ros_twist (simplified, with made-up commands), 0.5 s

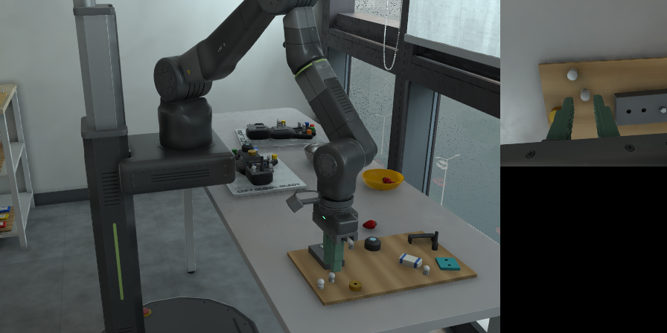R 268 -525 58, 0 0 -100, -4 100 0, 24. Base. Camera -165 -1411 637, 26 90 -35, 96 -28 0

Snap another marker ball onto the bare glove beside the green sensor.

twist: {linear: {x: 0.002, y: 0.005, z: -0.002}, angular: {x: 0.00, y: 0.00, z: 0.00}}
gripper: {position: 0.024}
cmd_vel: {linear: {x: 0.000, y: 0.000}, angular: {z: 0.000}}
